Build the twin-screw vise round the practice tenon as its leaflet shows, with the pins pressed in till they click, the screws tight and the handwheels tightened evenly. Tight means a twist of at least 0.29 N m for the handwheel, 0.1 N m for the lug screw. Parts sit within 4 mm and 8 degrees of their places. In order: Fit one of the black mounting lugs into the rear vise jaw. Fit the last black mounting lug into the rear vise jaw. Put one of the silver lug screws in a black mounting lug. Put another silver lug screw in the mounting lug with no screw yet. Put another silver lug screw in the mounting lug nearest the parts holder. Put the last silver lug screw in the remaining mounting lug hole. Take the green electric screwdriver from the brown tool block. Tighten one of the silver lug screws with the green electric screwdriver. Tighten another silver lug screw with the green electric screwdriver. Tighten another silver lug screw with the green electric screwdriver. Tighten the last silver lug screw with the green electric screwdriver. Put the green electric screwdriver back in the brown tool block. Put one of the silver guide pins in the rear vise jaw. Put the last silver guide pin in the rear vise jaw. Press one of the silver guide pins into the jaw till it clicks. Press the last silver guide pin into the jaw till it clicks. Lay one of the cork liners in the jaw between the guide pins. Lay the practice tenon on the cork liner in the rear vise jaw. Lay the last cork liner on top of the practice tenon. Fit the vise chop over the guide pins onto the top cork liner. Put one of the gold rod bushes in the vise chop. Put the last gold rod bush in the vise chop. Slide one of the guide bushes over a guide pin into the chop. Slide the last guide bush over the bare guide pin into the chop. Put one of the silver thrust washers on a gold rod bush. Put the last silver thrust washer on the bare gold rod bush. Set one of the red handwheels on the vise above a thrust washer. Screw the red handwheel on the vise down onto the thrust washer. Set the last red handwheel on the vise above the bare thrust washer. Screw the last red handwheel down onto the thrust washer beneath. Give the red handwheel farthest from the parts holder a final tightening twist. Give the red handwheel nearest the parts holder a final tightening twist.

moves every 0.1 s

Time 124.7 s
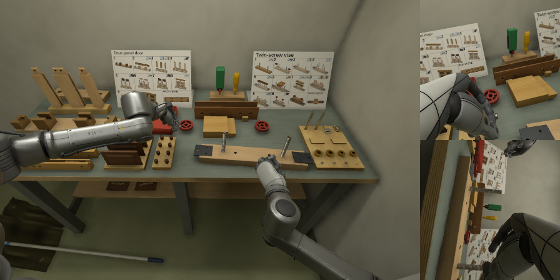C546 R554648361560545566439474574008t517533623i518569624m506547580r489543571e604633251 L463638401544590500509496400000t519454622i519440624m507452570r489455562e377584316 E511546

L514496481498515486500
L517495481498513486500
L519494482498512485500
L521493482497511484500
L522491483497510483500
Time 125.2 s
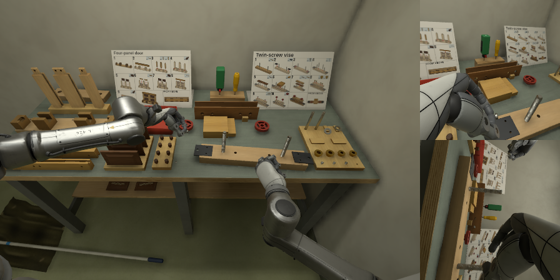C546 R554648361561545566439474574008t517533623i518569624m506547580r489543571e604633251 L472635393561578487486494401000t519454622i519441624m507452569r489455562e373582313 E511546

L524489484497509482500
L524488485497508482500
L525486487497506481500
L524485488497505481500
L524485489497504481500
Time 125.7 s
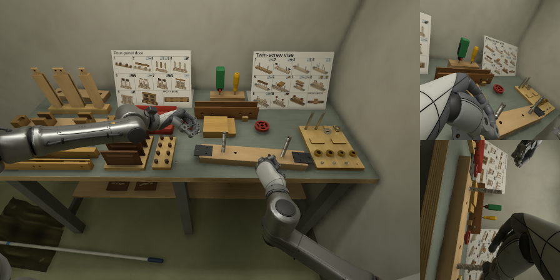C546 R554648361561545566439474574008t517533623i518569624m506547580r489543571e603633251 L485628385581552473470497405000t519454622i519441624m507452569r489455562e374578316 E511546

L524483490497503481500
L525482489496503481500
L523480491495502481500t501496498i500503498
L522479493495501481500t501496499i500503499m500500501
L521479494495500481500r500500501
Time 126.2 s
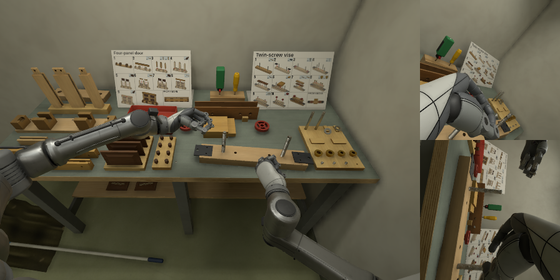C546 R554648361560545566439474574008t517533623i518569624m506547580r489543571e604633251 L497618381592521467466501406000t519454622i519441624m507452570r489455562e380596312 E511546

L520479495494500481500t501495498i501504498
L518479496493499482500t501495498i501505498
L516480497493499483500r500500499
L515481498494498485500
L513484498495499487500t501496498i500504498
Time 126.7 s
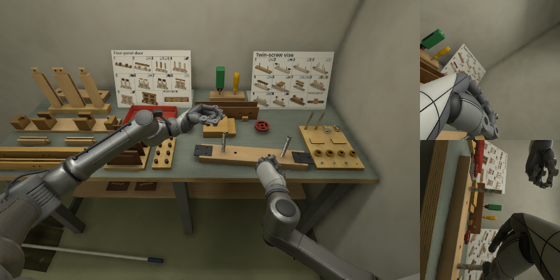C546 R554648361561545566439474574008t517533623i518569624m506547580r489543571e603633251 L506606380594490468468501405000t519454622i519440624m507452570r489455562e390613307 E511546

L511486498496499489500r500500501
L508489499497499491500t501497499i500503499m500500502r500500502e514513498
L506492499497499493500e510508499
L503495499m500500502r500501502e507505500
hold
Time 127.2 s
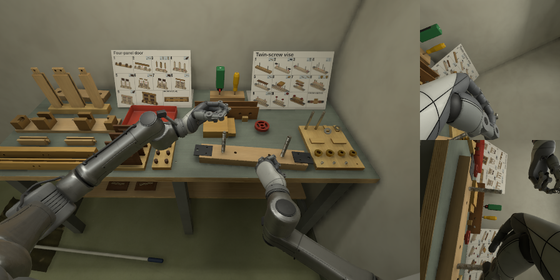C546 R554648361560545566439474574008t517533623i518569624m506547580r489543571e603633252 L509601380592475470469500405000t519454623i519440624m507453572r489455564e396618306 E511546

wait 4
L501499498
hold
hold
hold
R500491499
